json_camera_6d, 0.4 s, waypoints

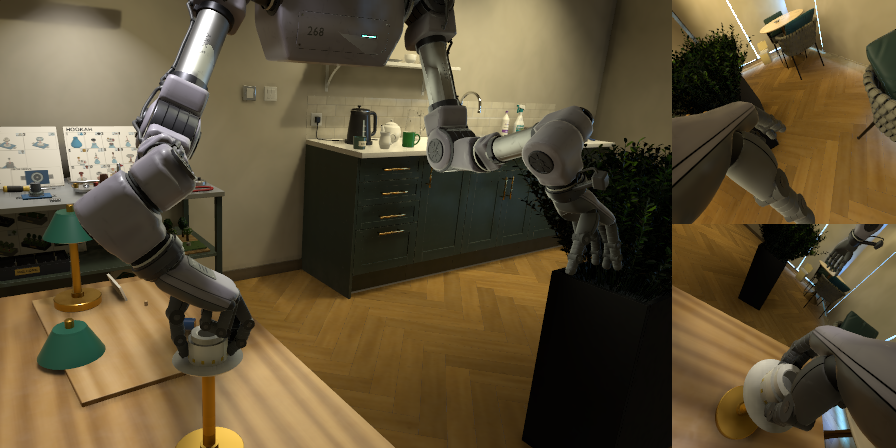R -175 165 701, -6 96 27, 92 -5 38, 43, tips 16 17 124, 23 75 125, 5 76 125, -12 43 56, -28 40 50. L 446 71 895, -1 100 9, -86 4 -51, 96, tips 15 12 123, 26 -105 124, 5 -106 125, -16 -106 122, -40 -102 103. Base. Camera 1303, 5 -96 -27
{"right": {"position": [-0.175, 0.165, 0.701], "rotation": [-0.381, -0.278, 0.882, 0.922, -0.049, 0.383], "gripper": 0.043, "thumb": [0.016, 0.017, 0.124], "index": [0.023, 0.075, 0.125], "middle": [0.005, 0.076, 0.125], "ring": [-0.012, 0.043, 0.056], "little": [-0.028, 0.040, 0.050]}, "left": {"position": [0.446, 0.071, 0.895], "rotation": [0.516, 0.080, -0.853, -0.856, 0.039, -0.515], "gripper": 0.096, "thumb": [0.015, 0.012, 0.123], "index": [0.026, -0.105, 0.124], "middle": [0.005, -0.106, 0.125], "ring": [-0.016, -0.106, 0.122], "little": [-0.040, -0.102, 0.103]}, "base": [0.000, 0.000, 0.000]}

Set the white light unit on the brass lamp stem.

{"right": {"position": [-0.173, 0.167, 0.702], "rotation": [0.425, -0.226, 0.876, 0.903, 0.170, -0.394], "gripper": 0.028, "thumb": [0.016, 0.039, 0.120], "index": [0.022, 0.064, 0.124], "middle": [0.005, 0.065, 0.122], "ring": [-0.012, 0.042, 0.056], "little": [-0.027, 0.039, 0.051]}, "left": {"position": [0.447, 0.071, 0.895], "rotation": [0.516, 0.079, -0.853, -0.856, 0.040, -0.515], "gripper": 0.096, "thumb": [0.015, 0.012, 0.123], "index": [0.026, -0.105, 0.124], "middle": [0.005, -0.106, 0.125], "ring": [-0.016, -0.106, 0.122], "little": [-0.040, -0.102, 0.103]}, "base": [0.000, 0.000, 0.000]}
